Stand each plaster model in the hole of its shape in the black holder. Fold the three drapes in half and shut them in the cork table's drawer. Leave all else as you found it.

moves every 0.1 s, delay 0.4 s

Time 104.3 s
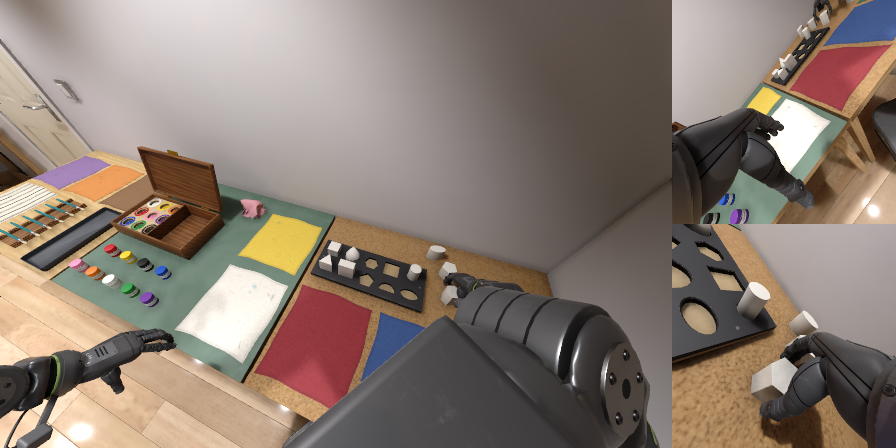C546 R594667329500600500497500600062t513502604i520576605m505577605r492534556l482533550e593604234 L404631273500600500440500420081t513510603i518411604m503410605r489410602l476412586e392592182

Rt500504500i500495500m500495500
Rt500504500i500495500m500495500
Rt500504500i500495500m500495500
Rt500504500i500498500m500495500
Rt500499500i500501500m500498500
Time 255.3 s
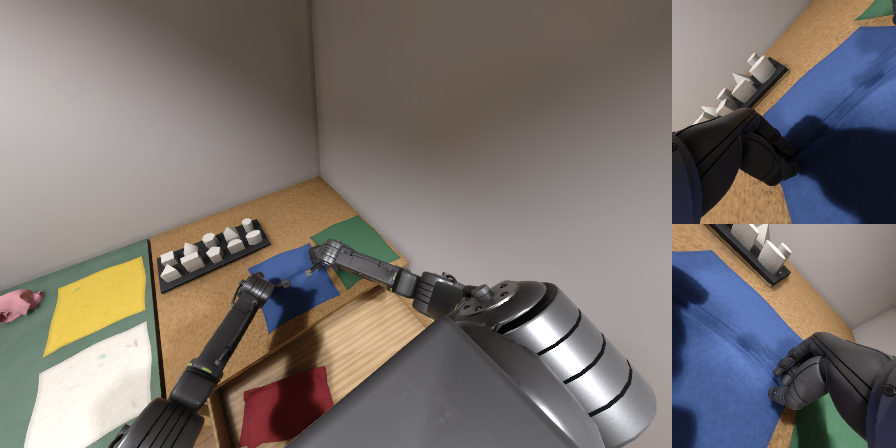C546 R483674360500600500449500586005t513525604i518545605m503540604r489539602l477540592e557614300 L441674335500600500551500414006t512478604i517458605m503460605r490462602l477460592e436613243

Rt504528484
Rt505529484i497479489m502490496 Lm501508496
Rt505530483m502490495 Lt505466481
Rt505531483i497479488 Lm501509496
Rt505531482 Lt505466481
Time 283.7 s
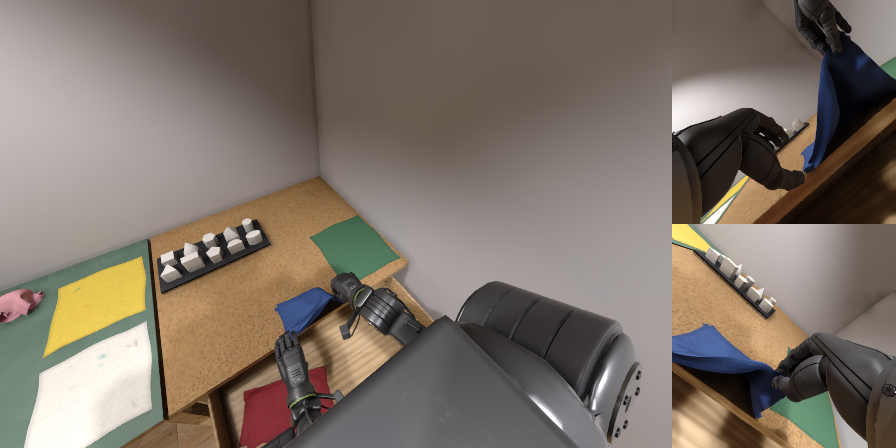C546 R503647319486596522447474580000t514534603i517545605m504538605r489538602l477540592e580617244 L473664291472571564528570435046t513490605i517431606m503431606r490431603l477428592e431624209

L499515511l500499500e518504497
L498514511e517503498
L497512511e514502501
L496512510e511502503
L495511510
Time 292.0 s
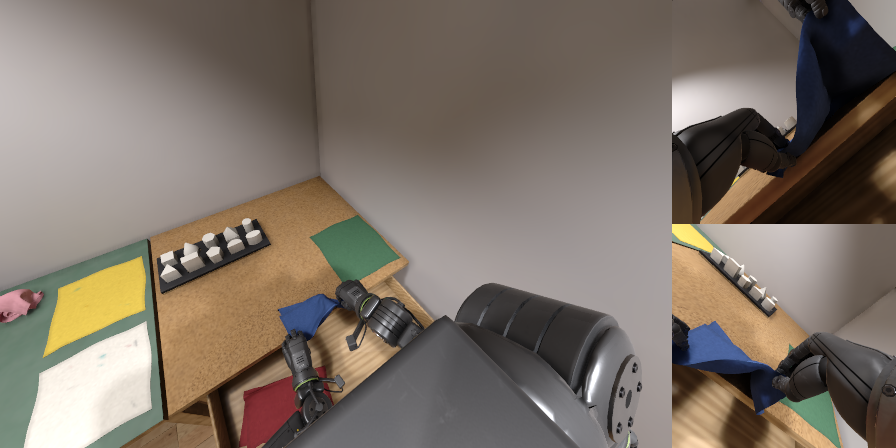C546 R506648314486596522447474580000t514534603i517545605m504538605r489538602l477540592e583614239 L473674300472571565528571435000t512468606i518458605m504459606r489462603l477460592e444627207

R502500501 L500497500
R504500503 L501493500499500499500
R508501505 L501488499498500499500
R510501507 L502484499498500499500
R512501508 L502482499498500499500
R512501508 L503482499498500499500
R513502508 L505483499497500499500
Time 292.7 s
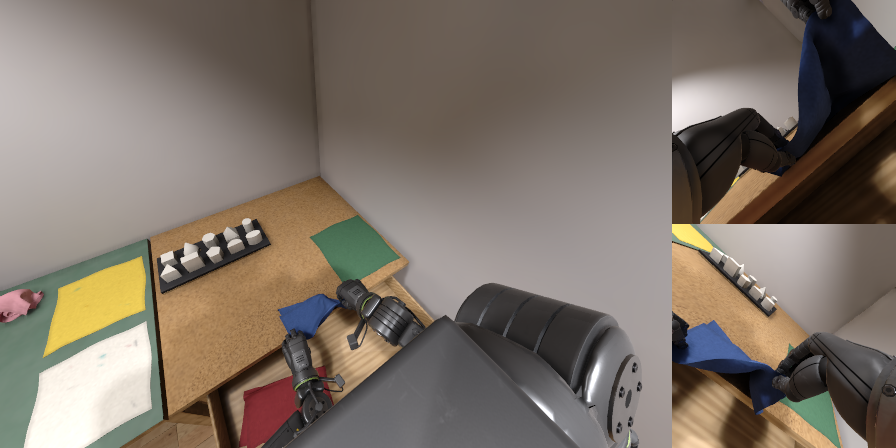C546 R506648315485596522447474580000t514534603i517545605m504538605r489538602l477540592e584613239 L473673300472571565528571435000t512466605i518459605m503459606r489462603l477460592e444627207

R512502508 L506483499
R512502508 L507483500498500499500
R512502508 L508483500498499499500
R513503508 L509484500498499499500e504500502
R513503508 L510485500498499499500
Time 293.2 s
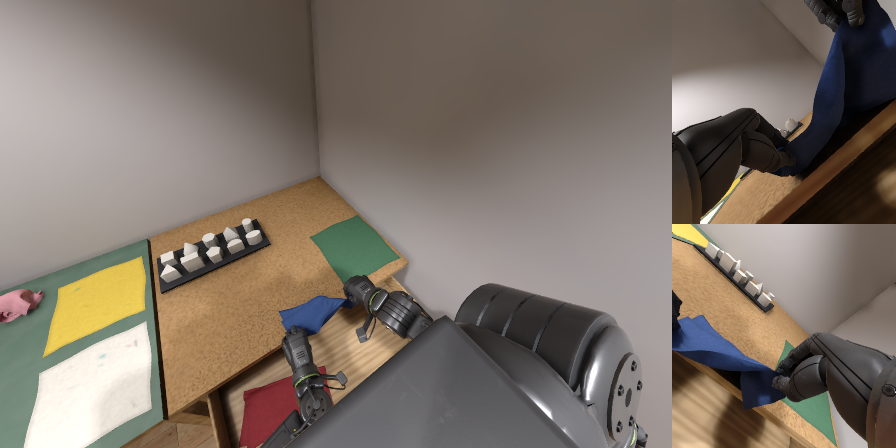C546 R512649318485596522447474580000t514534603i517545605m504538605r489538602l477540592e588611242 L475665300473574562529567432000t512466605i518459605m503459606r489462603l477460592e443627204

R512503507 L510485500498499499500
R512502508 L510485500498499499500e513502497
R512503507 L510485500498499499500e517502494
R512503507 L510485499498499499500e518502494
R510502506 L509487499499499499500
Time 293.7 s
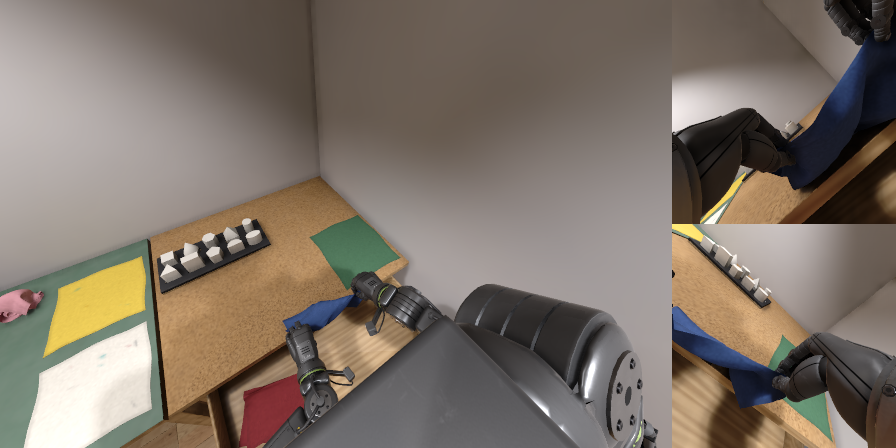C546 R517650322485596522447474580000t514534603i517545605m504538605r489538602l477540592e592608245 L478659300474576559531565430000t512466605i518459605m503459606r489462603l477460592e444627204

R507501504 L507490499499499499500
R504501503
R502500501
hold
hold
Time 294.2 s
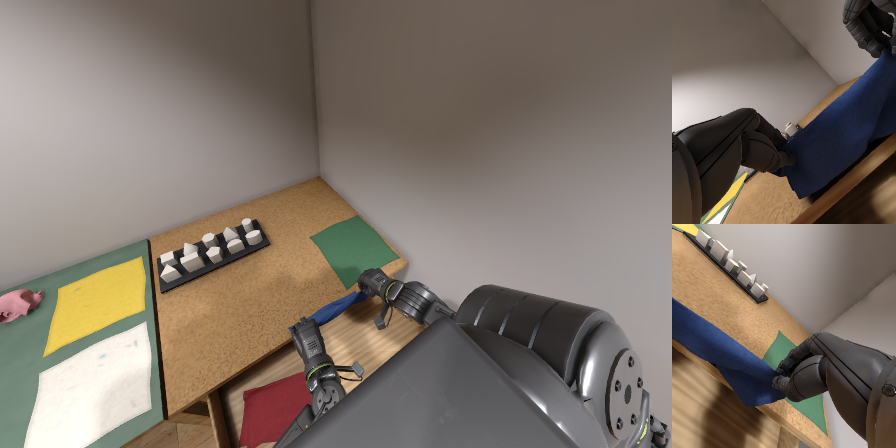C546 R522651325485596522447474580000t514534603i517545605m504538605r489538602l477540592e596605247 L483653300474579556533562429000t512466605i518459605m503459606r489462603l477460592e450628202

hold
hold
hold
hold
hold
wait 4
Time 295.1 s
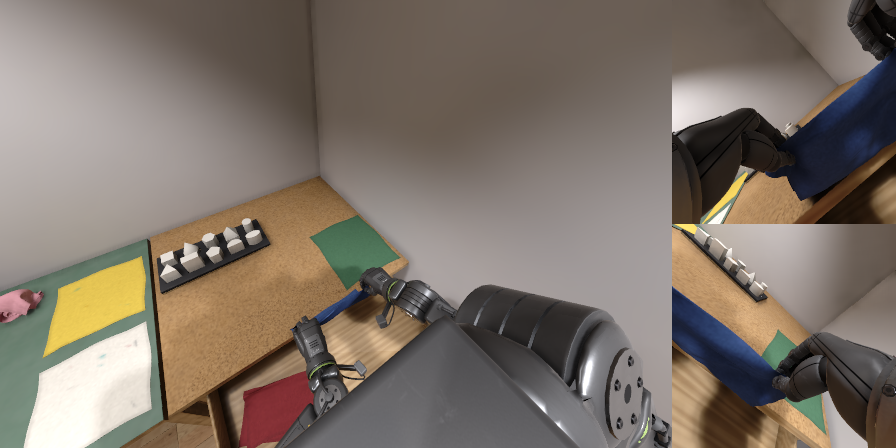C546 R523652326486596522447474580000t514534603i517545605m504538605r489538602l477540592e597605248 L484652300474579556533561428000t512466605i518459605m503459606r489462603l477460592e451628202

hold
R502504498499500500500 L502503498499500499500
R505508496 L506508497497499498500
R510514494498500499500 L510514496495499497500
R514519493498500498500 L514518495493499497500
R516522492497500497500 L515521493492499496500
R516523492 L516522493491499496500
R516523492497501498500 L515523492491499496500
R516523491497501498500 L515523491491499496500
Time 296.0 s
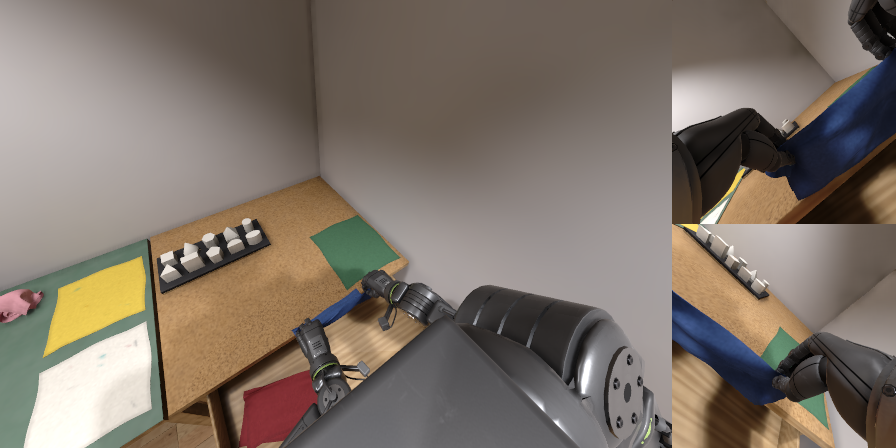C546 R525654325486597521447475581000t514534603i517545605m504538605r489538602l477540592e597604247 L486654299475581553535559427000t512466605i518459605m503459606r489462603l477460592e453628202

R515522490497500498500 L514522490492500496500
R514522489497500498500 L513521490492501495500
R513522488497500497500 L513521489492502496500
R512521488497500497500 L512521489492503496500
R511520488497500498500 L511520488492503496500
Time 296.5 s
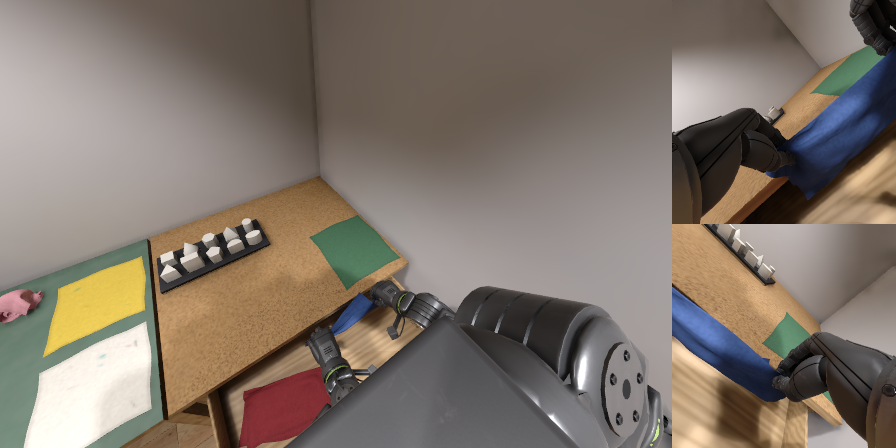C546 R532665322489598516447480582000t514534603i517545605m504538605r489538602l477540592e599602245 L493665296479589541539546420000t512465605i518459605m503459606r489462603l477460592e460628203

R512520487497500498500 L511520488492503496500
R511520487497500498500 L510520487491502496500
R511521487497500498500 L511521487491503496500e502499501
R510521487497500498500 L510520488492503496500e498500505
R509520488497500498500 L509519489493503497500e496500506
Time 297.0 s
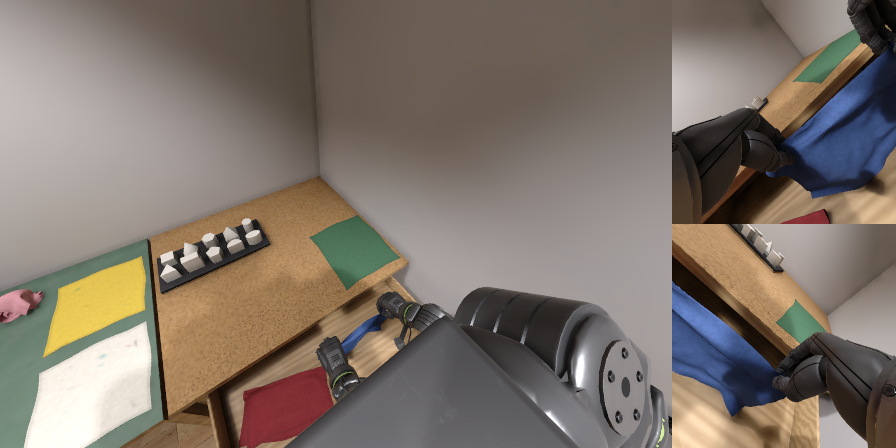C546 R538674317492599512446486583000t514534603i517545605m504538605r489538602l477540592e599601244 L499675291486594531539534415000t512465605i518459605m503459606r489462603l477460592e463628202

R508520488497500497500 L507519489494503497500e496501506
R507520488497500497500 L507520489494503497500e497500506
R507520488497500498500 L507520489494503497500e495500508
R507519489497500498500 L507520489493503497500e494500511
R507519489497500498500 L506519489493502497500e493500513
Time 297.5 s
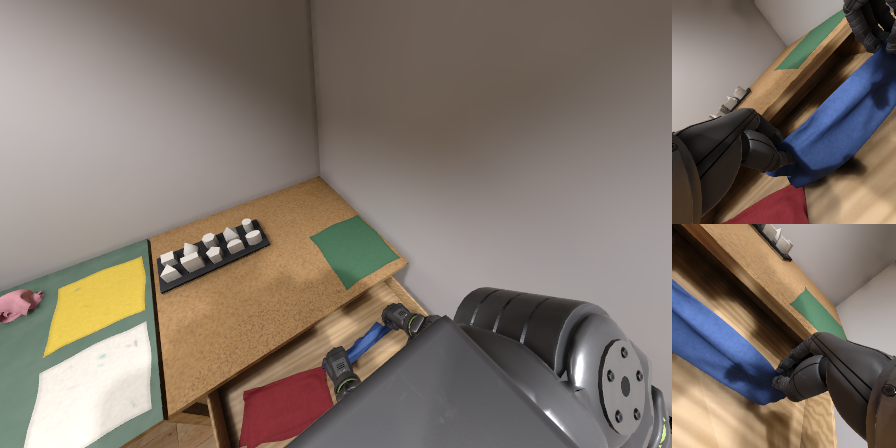C546 R543684311495600508445491583000t514534603i517545605m504538605r489538602l477540592e599601242 L504684285491598520537522410000t511465605i518459605m503459606r489462603l477460592e464627202

R506518490497500498500 L505518490494502498500e494500513
R506517490 L505517491495501498500e498499510
R505516491498500499500 L505516491495501498500
R505516491 L505516491496500498500
R505515491498500498500 L505516491496500498500
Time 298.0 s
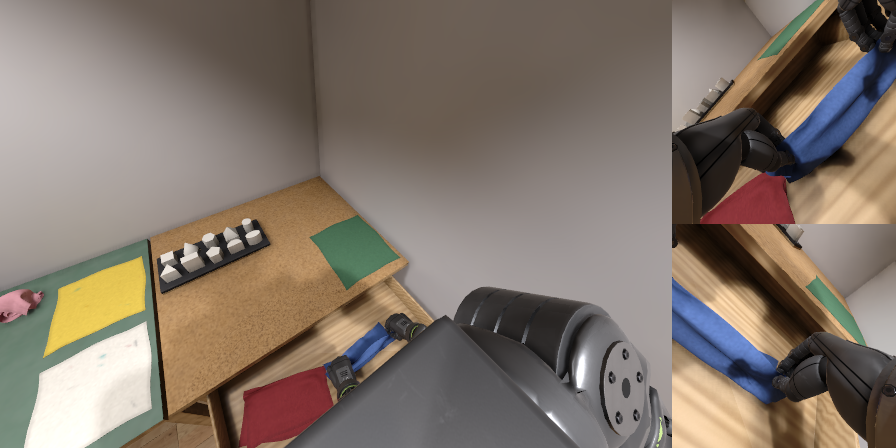C546 R546692306498600503445496584000t514534603i517545605m504538605r489538602l477540592e597602242 L507692280496599511534512407000t511465605i518459605m503459606r489462603l477460592e462628206

R504513493 L504513493497500499500
R503510494 L503510495497500499500
hold
hold
hold
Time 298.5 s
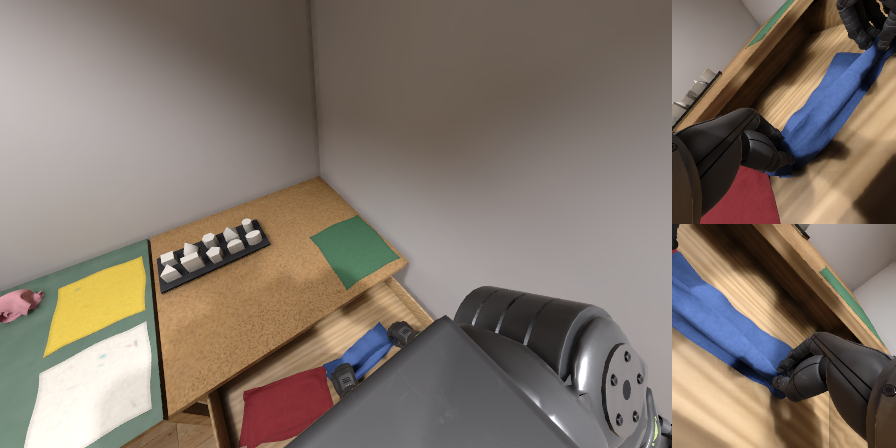C546 R548699303499600501445499584000t514534603i517545605m504538605r489538602l477540592e596604242 L509699277498600506534506406000t511465605i518459605m503459606r489462603l477460592e463627209

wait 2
Rt503527485i499483492m501492495r500502500l500501500 Lt506467480i497519490m501511494r500499500l499499500
Rt501513494i500494497m500502498r500507500l498507501 Lt503483491i499503498m500500497r499491501l499495500
Rt499494501i500507500m500513501r500514500l499513500 Lt502505499i499491500m500489500r500487500l499486500
Rt499487502i500512500m500516500r500514501l500518500 Lt501513500i499486500m500487499r500484500l500485500
Rt499484502i500512500m501516500r501508500l501512499 Lt501516501i499486499m501486500r501488500l500490500
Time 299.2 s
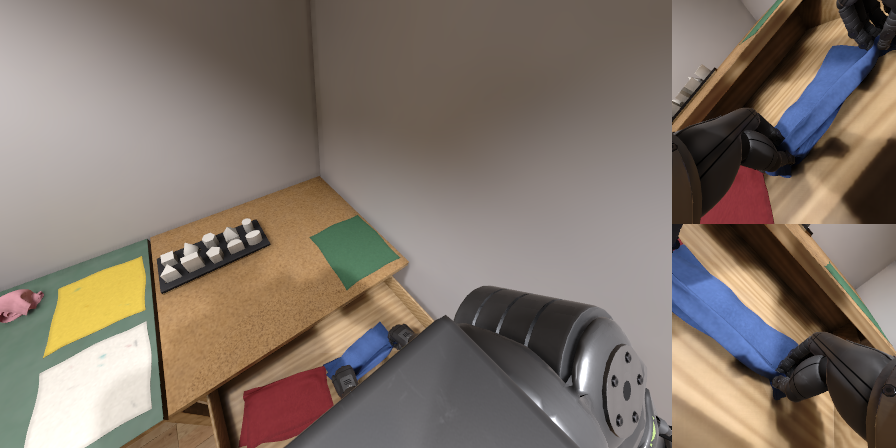C546 R549702301500600500445500584000t514534603i517545605m504538605r489538602l477540592e595605242 L510702276499600503534503406000t511465605i518458605m503459606r489462603l477460592e464627209

Rt499491502i500507501m500509500r500507500 Lt500511501i500491500m500493500r500494499l501494500
Rt500497500i500501500m500503500 Lt500504500i500498500l501496500
Ri500499500
hold
R500498499 L500498499498501499500
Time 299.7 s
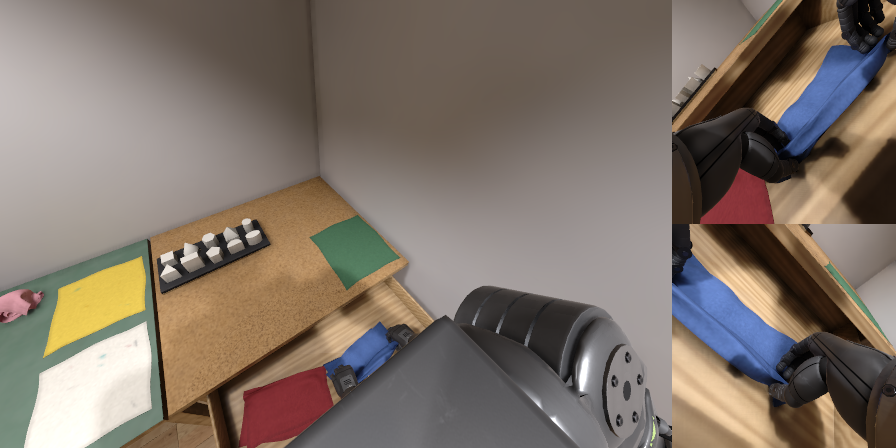C546 R549702301500600500445500584017t513525604i518555605m503554605r489553603l476557592e595605242 L510702276499600503534503406017t513475604i517445605m503446605r489445603l476445592e464627209

R501497497499500500500 L501497497496501498500
R503496494 L502496493496501498500
R505496491498500499500 L503496490497502499500
R506495489 L503496487497502499500
R507495488498500498500 L504495487497502499500
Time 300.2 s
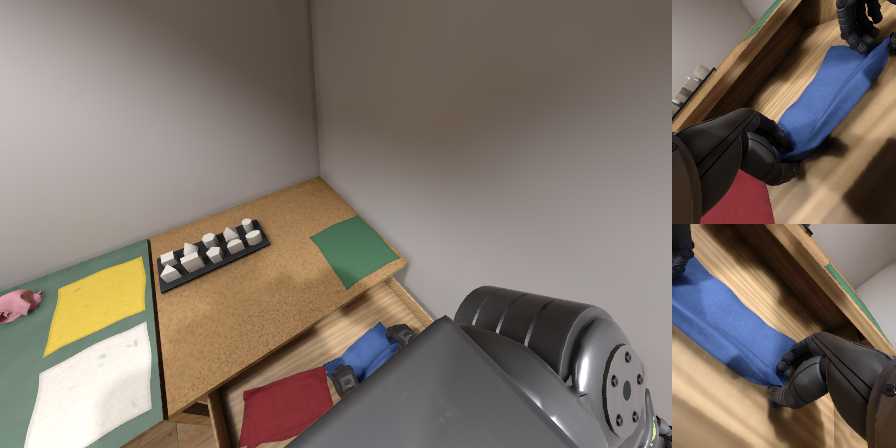C546 R549701301500600500445500584023t513522604i518557605m503557605r489557603l477559592e595605242 L510701276499600503533503406023t513478604i517443605m503443605r489443602l477441592e464627209

R507495489498500498500 L504495487497502499500
R505489492498500498500 L502489489
R502479495498500499500 L499480493500500500500
R497469500 L495470497502499501500
R494463503 L492463501503498501500
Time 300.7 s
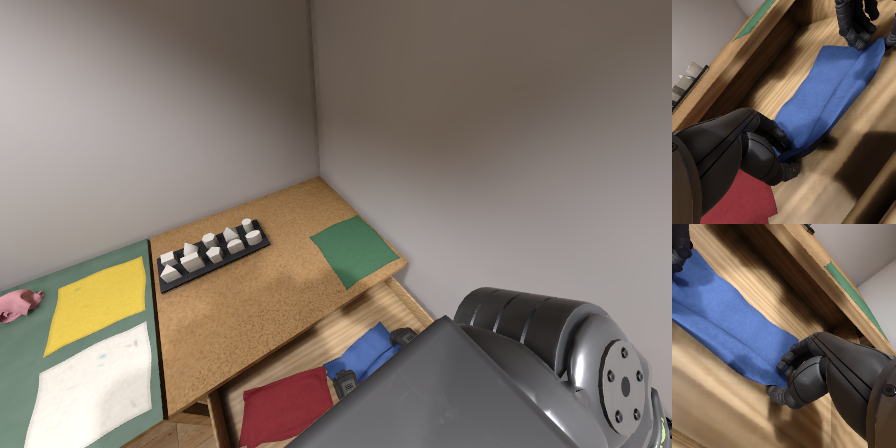C546 R552700298501600498445503584023t513522604i518557605m503557605r489557603l477559592e597602240 L511700272501600497531497405023t513478604i517443605m503443605r489443602l477441592e463627206

R491460507 L489460504504497501500e499500481
R489459509 L485459507505497501500e505499475
R485459513501500500500 L482459509506497502500e510498471
R482459516501500501500 L477459511507497503500e511497473
R481463516 L476463512507497504500e512496476
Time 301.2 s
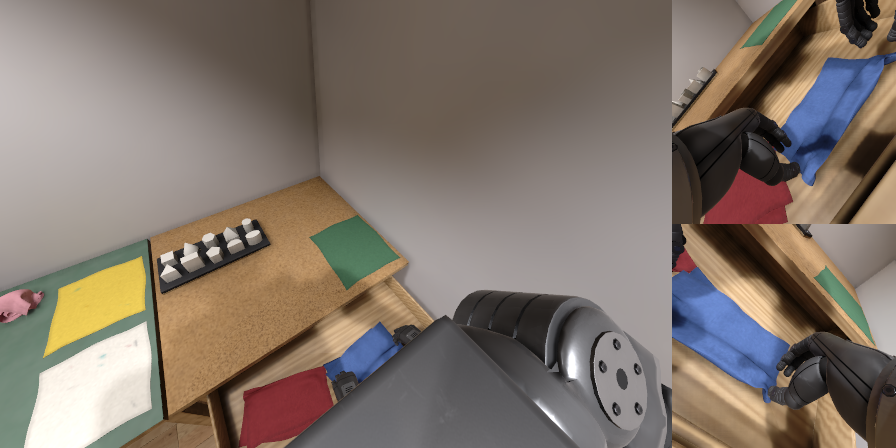C546 R552690296503600495445505584023t513522604i518557605m503557605r489557603l477559592e601596238 L511691269501600498531497405023t513478604i517443605m503443605r489443602l477441592e460628201

R483470514501500501500 L478470511506498503500e513496480
R488480510 L484480508505498502500e511496486
R494489505 L491489504
R497495502
hold
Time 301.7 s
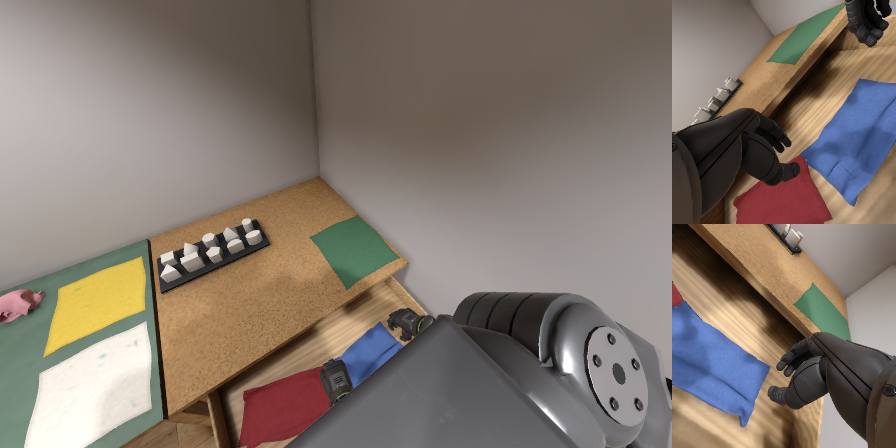C546 R546672302502600496445504584023t513522604i518557605m503557605r489557603l477559592e605591240 L503672274498600507535507407023t513478604i517443605m503443605r489443602l477441592e463627191

hold
hold
hold
hold
hold
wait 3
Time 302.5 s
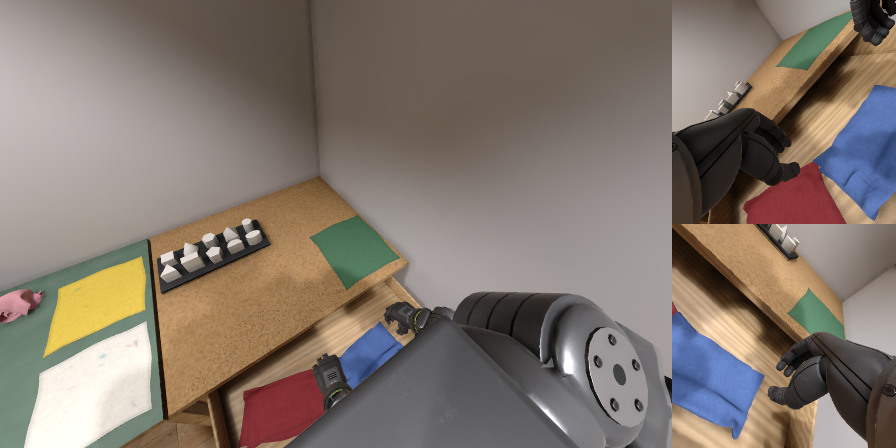C546 R544668304502600497445504584023t513522604i518557605m503557605r489557603l477559592e606591242 L500668275497599510536511407023t513478604i517443605m503443605r489443602l477441592e465626187

R494497508501500500500t500497500i500503500m500503500r500503500l500503500 L489497501501499501500t500503500i500497500m500498500r500497500l500497500
R488495517502500501500t500491500i500509500m500509500r500509500l500509500 L477493503502499501500t500508500i500491500m500492500r500491500l500491500
R480491530503500502500t500488500i500513500m500512500r500510500l501510500 L461488505503497502500t500509500i500490500m500491500r500490500l500490500
R474489540504500502500r500509500 L448485507504496502500
R470488546505499503500i500505500l500505500 L441484508505496503500
R468489548505499503500 L438484509505496503500e471499491
R467491549 L437486510504496502500e477498492
R467494549502500500500 L436489510502495501500
R467497550 L435493510500495500500
